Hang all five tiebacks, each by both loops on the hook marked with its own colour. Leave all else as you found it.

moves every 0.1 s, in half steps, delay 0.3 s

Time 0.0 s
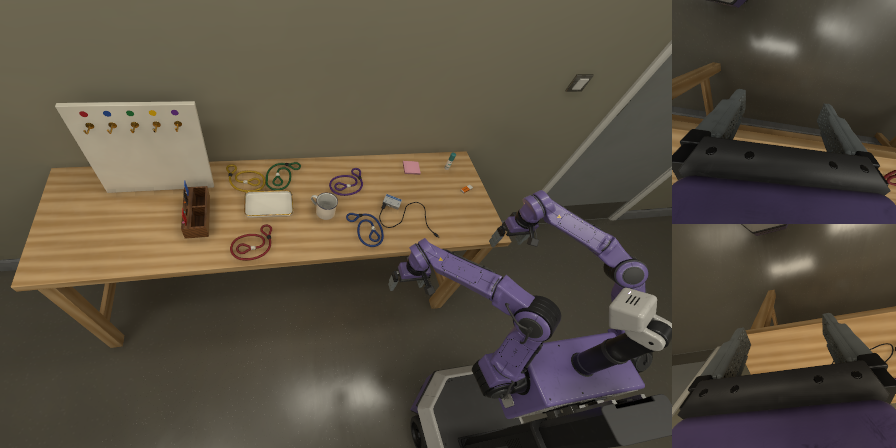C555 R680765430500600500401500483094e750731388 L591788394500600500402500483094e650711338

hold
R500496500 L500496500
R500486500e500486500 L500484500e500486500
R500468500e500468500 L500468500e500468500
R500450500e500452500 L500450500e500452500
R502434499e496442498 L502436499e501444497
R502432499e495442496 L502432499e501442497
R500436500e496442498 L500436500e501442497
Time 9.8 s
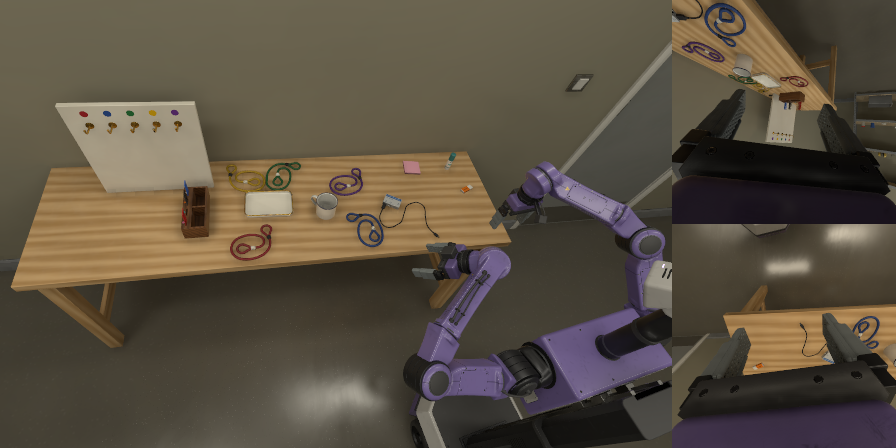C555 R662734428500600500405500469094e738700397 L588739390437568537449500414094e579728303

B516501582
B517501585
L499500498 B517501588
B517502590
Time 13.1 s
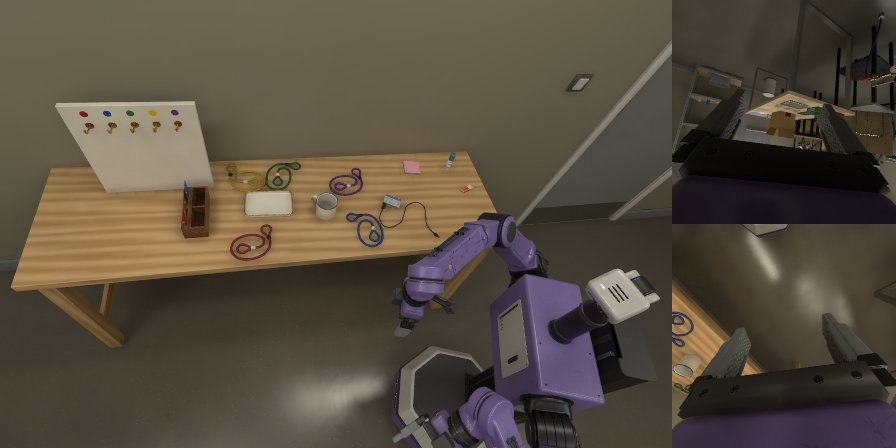C555 R568733345500600500482500402094e630700396 L565739262437568462551500414094e637728212

B550499495
B557499496
B563499497
B567499497
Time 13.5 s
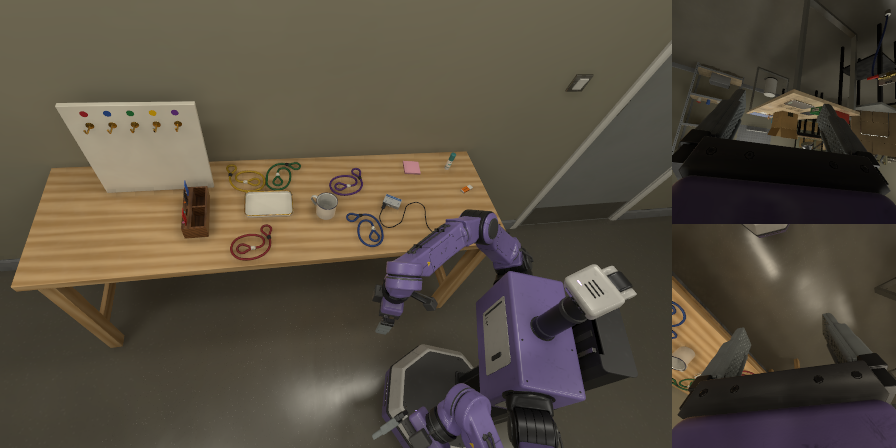C555 R551734348500600500482500402094e612700400 L549739265437568463551500414094e618728216

B571499498
B574499499
B577499499
B578499500
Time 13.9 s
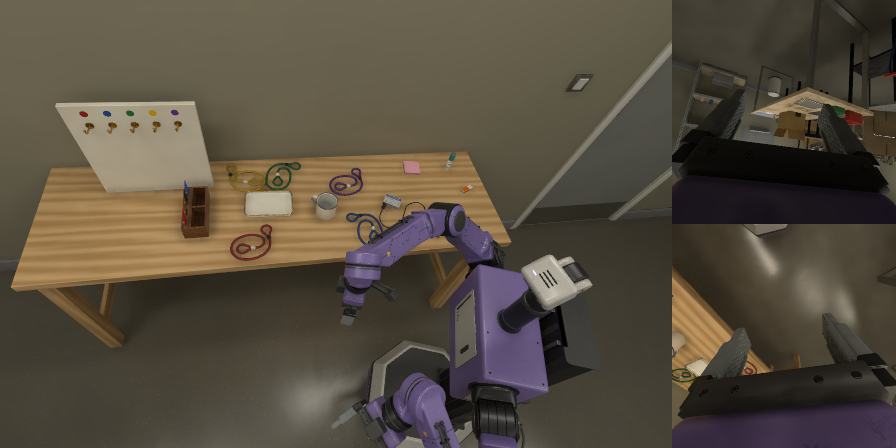C555 R526734353500600500482500402094e586700405 L524739270437568463551500414094e592728221

B578499500
B577499501
B576499501
B574500502
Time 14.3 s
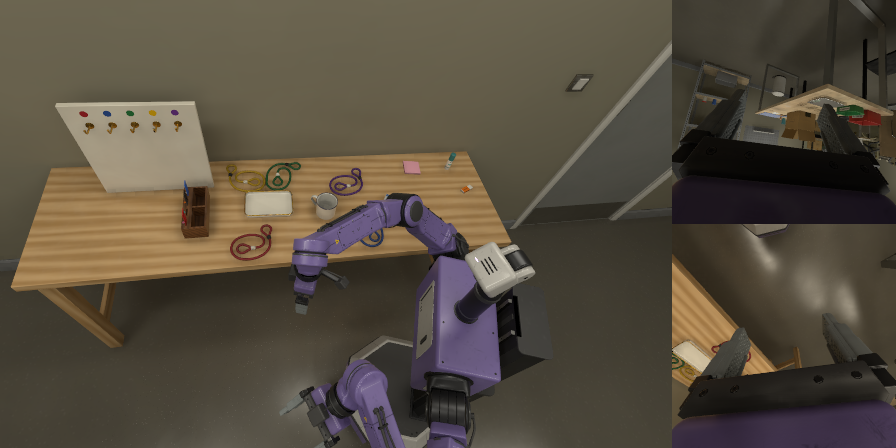C555 R496734359500600500481500402094e556700411 L493739276437568463550500414094e561728227

B570500502
B565500501
B560500499
B554500500
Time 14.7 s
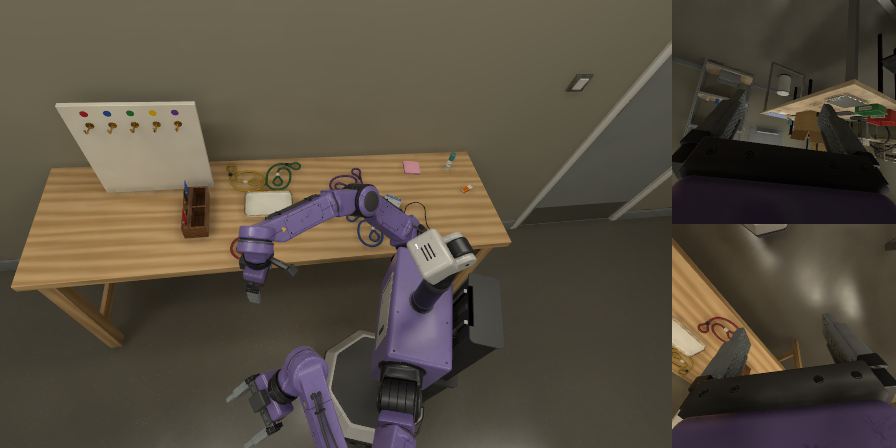C555 R466734365500600500481500402094e527700416 L463739282437568463551500414094e532728232

B548500500
B541500500
B533500500
B525500500
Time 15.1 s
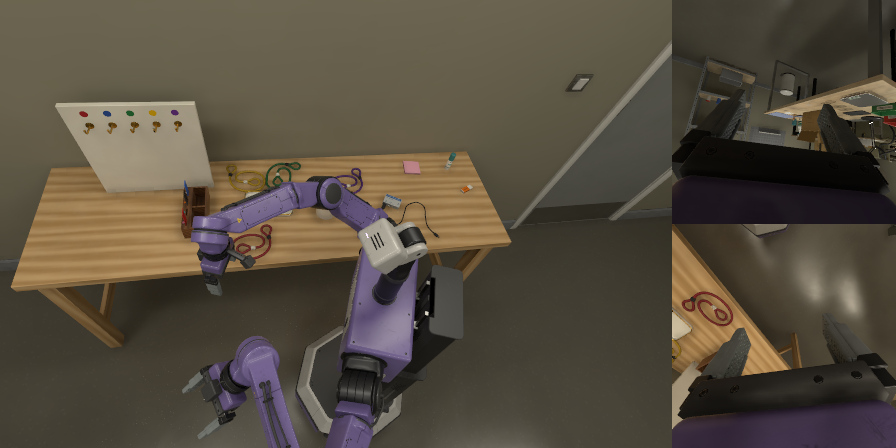C555 R443734369500600500481500402094e505700420 L440739286437568463550500414094e510728236

B516500500
B508500499
B503500496
B504500488
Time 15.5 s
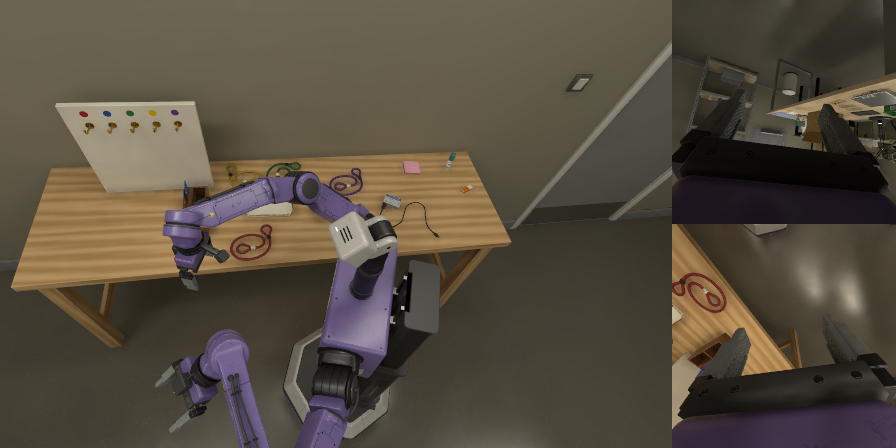C555 R432734372500600500481500402094e496700422 L428739289437568463550500414094e501728238

B508499476
B512499464
R494504506 L493502507 B516499454
R497502507 B519499446
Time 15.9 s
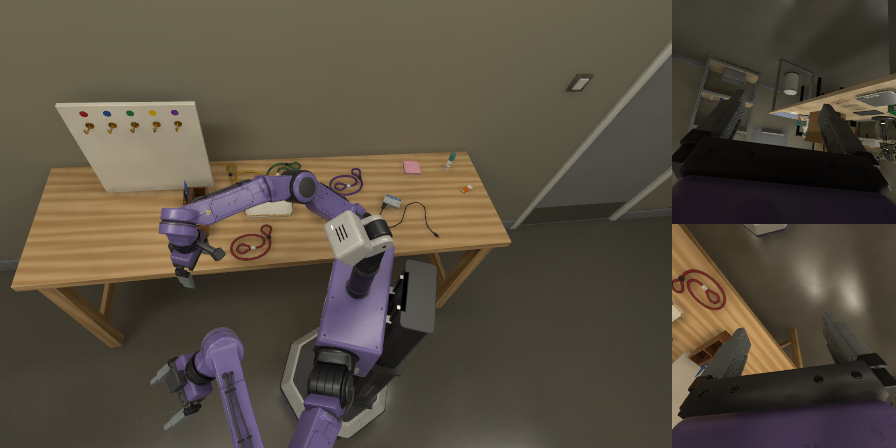C555 R430733374500600500479500402094e494700425 L425739291436568465549500413094e493728241

B522498437
B524498430
B526498425
L498500504 B528498421
